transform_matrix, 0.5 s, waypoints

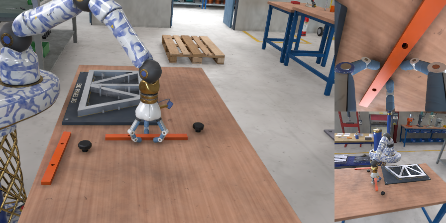R 172 -533 0, -1 0 -100, -75 -66 0, 48, tips 0 -32 133, 27 16 133, -28 16 132. Base. Camera -687 -1162 604, 76 49 -42, 56 -82 6
matrix: 0.656 -0.755 -0.007 0.172 -0.755 -0.656 0.001 -0.533 -0.006 0.005 -1.000 0.000; gripper: 0.048; thumb: 0.000 -0.032 0.133; index: 0.027 0.016 0.133; middle: -0.028 0.016 0.132
base: 0.000 0.000 0.000

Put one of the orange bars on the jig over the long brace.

matrix: 0.661 -0.751 -0.006 0.172 -0.751 -0.661 -0.001 -0.534 -0.003 0.005 -1.000 0.000; gripper: 0.039; thumb: 0.000 -0.027 0.133; index: 0.023 0.013 0.133; middle: -0.024 0.014 0.132
